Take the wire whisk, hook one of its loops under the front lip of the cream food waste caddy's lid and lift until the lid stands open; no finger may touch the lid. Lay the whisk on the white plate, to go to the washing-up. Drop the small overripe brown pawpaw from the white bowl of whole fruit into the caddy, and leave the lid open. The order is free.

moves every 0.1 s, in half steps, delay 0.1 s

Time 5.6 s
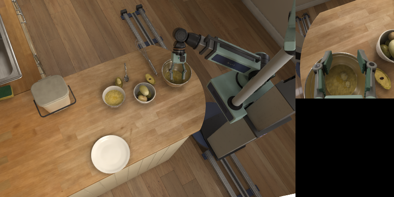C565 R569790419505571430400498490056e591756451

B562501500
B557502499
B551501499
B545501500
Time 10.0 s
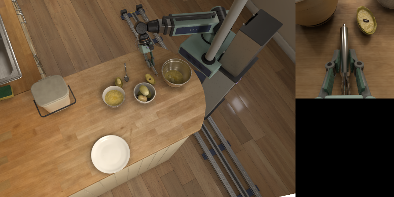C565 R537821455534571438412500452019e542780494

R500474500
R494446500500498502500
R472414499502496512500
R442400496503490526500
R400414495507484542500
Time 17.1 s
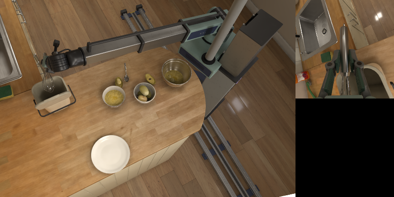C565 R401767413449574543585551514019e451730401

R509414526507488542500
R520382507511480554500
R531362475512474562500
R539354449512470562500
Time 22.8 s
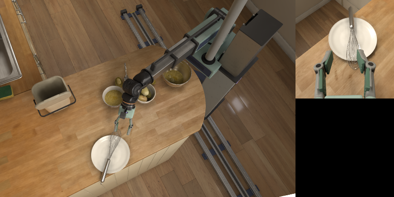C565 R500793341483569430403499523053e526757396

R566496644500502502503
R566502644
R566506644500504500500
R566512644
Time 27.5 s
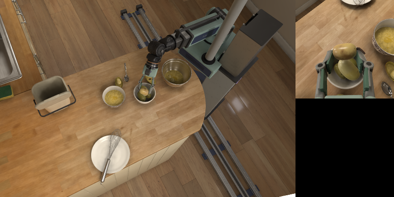C565 R526795397480571432404500528048e557759450

R448486497
R408478494502504500500
R380470493
R358464490
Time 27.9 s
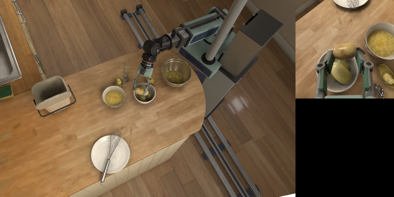C565 R517792396479571433405500530048e551758449

R348462490502502500500
R342462490
R342462490502502500500
R342460490
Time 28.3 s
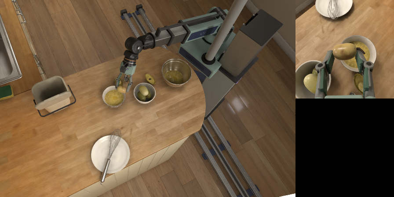C565 R493786394479572434405500531048e529752445

R342460490502500500500
R342460490
R340460490502498500500
R342460490502498500500
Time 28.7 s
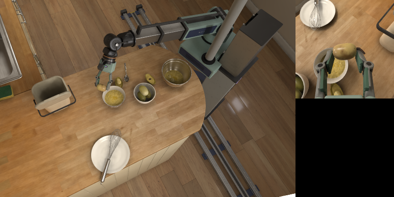C565 R468780393479572434405500530048e504745442

R342460492504498500500
R342460490502496500500
R342460490502496500500
R340462490502496500500
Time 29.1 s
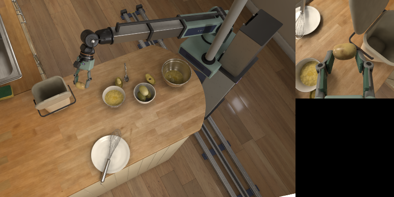C565 R442774391480573435404500529047e479738438

R344466490502496500500
R350488488502496500500
R362516484500496500500
R394552481500496500500
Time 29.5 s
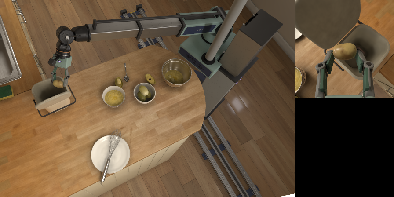C565 R417769389482574435403500526047e453733435

R428576480
R462584485
R482578488500500500513
R494556492
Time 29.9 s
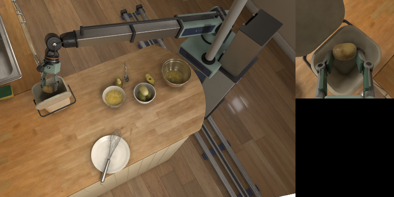C565 R406781386483574435403500525047e438741432

hold
hold
hold
hold
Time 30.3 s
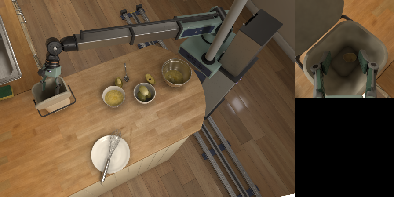C565 R405786385484574435403500525061e438747431

hold
hold
hold
hold
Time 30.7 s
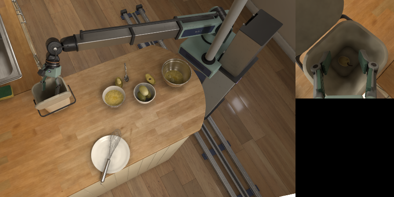C565 R405786385483574435403500525061e438747431

hold
hold
hold
hold
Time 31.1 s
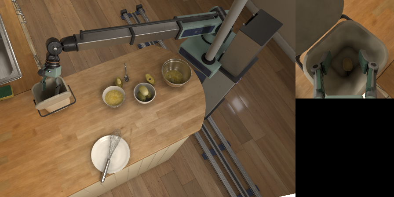C565 R405786385483574435403500525061e438747431

hold
hold
hold
hold
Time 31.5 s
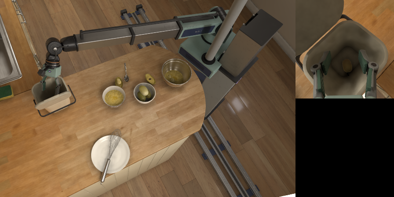C565 R405786385483574435403500525061e438747431

R500476504
R502450510500500500503
R505416522
R509394534500500500509
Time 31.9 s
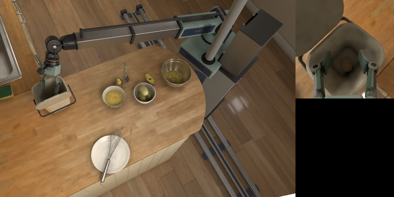C565 R405782386483574435403500525063e438745432

R513380548
R514376558500500500506
R518380566
R518388568500500500504
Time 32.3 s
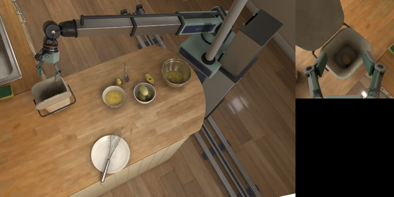C565 R407763394483574435403500525076e439729438

R516406562
R513426550
R507454530
R504476516
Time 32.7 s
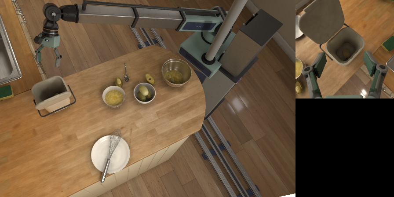C565 R410748403483574435403500525080e442714447

hold
hold
hold
hold
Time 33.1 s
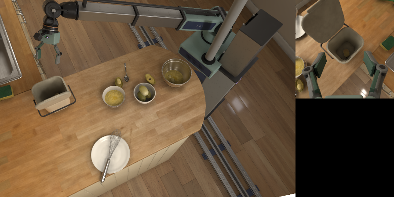C565 R410746405483574435403500525080e442712449

hold
hold
hold
hold
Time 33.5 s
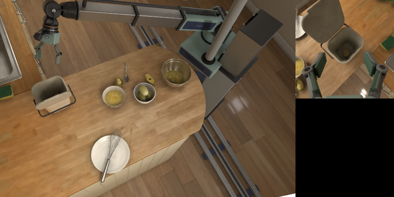C565 R410746405483574435403500525080e442712449

hold
hold
hold
hold
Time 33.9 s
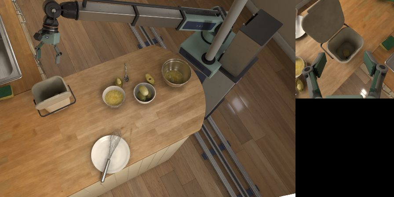C565 R410746405483574435403500525080e442712449

done
